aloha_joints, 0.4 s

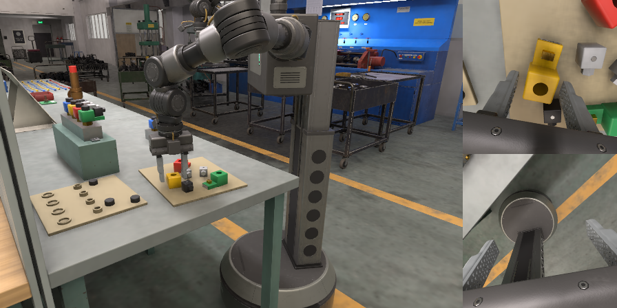R joints 127 34 -85 142 -79 38 -156, 335 -194 1163, 0 0 -100, 0 -100 0, 110. L joints 102 60 -123 107 -66 -1 59, 449 446 890, 0 0 -100, -97 -25 0, 52. Torso joints 759. Base. Camera 394 1306 1253, -12 -94 -33, -99 13 0
[1.775, 1.053, -2.154, 1.866, -1.156, -0.014, 1.033, 0.48, 2.222, 0.585, -1.490, 2.479, -1.371, 0.671, -2.726, 1.00, 0.759, 0.000, 0.000, 0.000]

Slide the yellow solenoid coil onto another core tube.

[1.757, 1.051, -2.154, 1.860, -1.140, -0.026, 1.029, 0.48, 2.221, 0.585, -1.491, 2.478, -1.372, 0.671, -2.726, 1.00, 0.759, 0.000, 0.000, 0.000]
